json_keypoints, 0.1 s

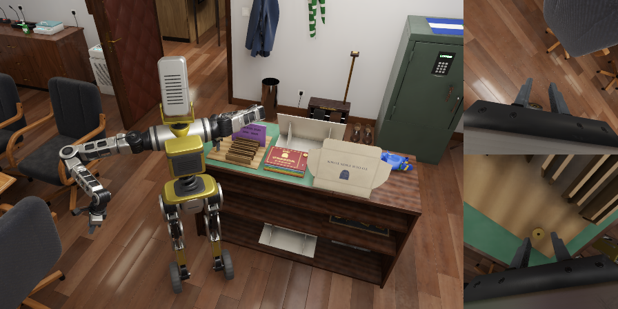R 367 -235 853, 0 0 -100, -96 -29 0, 40. L -210 485 971, 5 46 -89, 99 8 9, 33. Base. Camera -1320 79 2170, 75 -19 -63, -26 -97 -2
{"right": {"points": [367.0, -235.2, 973.3, 395.7, -226.2, 853.2, 337.9, -243.9, 853.3]}, "left": {"points": [-215.3, 429.4, 1076.9, -183.2, 487.0, 973.1, -236.3, 482.8, 968.1]}, "base": [0.0, 0.0, 0.000]}

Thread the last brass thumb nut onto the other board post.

{"right": {"points": [367.7, -235.6, 971.4, 396.5, -226.7, 851.4, 338.6, -244.3, 851.4]}, "base": [-0.1, 0.0, 0.000]}
